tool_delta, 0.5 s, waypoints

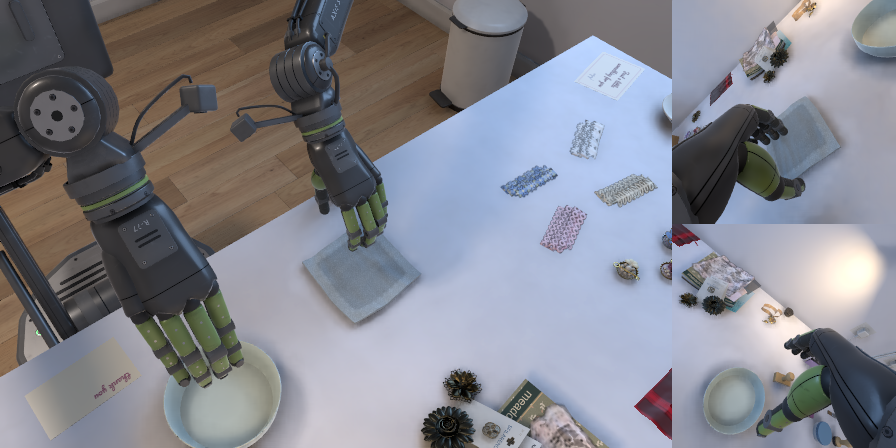R -137 505 288, 0 100 0, 61 0 -79, 96, tips 15 -12 123, 21 106 124, 4 106 125, -13 107 122, -28 104 102. L 2 671 532, 1 100 0, -58 0 82, 64, tips 15 -8 124, 21 -86 125, 4 -88 125, -12 -87 121, -27 -88 109. Camera 1484, 0 78 62, 100 1 0

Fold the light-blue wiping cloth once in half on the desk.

R500500500500500500500 L502501527500500501469t500485500i500518500m500518500r500518500l500519500
